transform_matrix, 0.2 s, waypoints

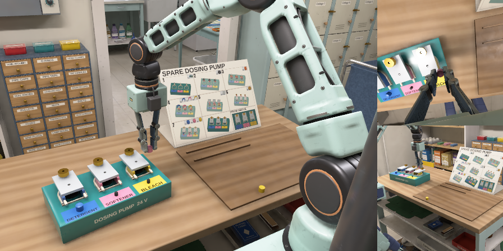R 552 137 153, 0 0 -100, 10 -100 0, 18. Base. Camera -201 415 635, 78 -42 -46, -46 -89 3
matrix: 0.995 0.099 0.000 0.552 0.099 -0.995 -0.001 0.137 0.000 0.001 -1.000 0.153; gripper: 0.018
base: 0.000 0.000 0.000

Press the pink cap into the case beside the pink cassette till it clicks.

matrix: 0.993 0.115 0.001 0.521 0.115 -0.993 0.000 0.195 0.001 0.000 -1.000 0.159; gripper: 0.000
